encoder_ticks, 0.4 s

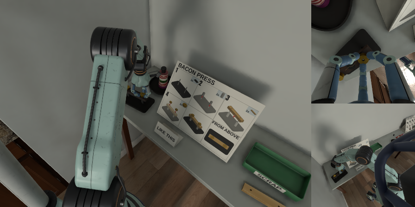R joints -18 39 86 -3 47 -169, 528 178 82, 0 0 -100, -99 -16 0, 21, tips 0 -18 146, 17 8 146, -17 9 146. Torso joints 283. Base. Camera -71 -189 811, 59 29 -76, 43 -90 -1
1840,2497,3028,2009,2586,127,21,0,-18,146,17,8,146,-17,9,146,283,0,0,2048

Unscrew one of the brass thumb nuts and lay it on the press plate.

1840,2495,3029,2008,2588,430,31,0,-23,146,21,10,146,-20,11,146,283,0,0,2048
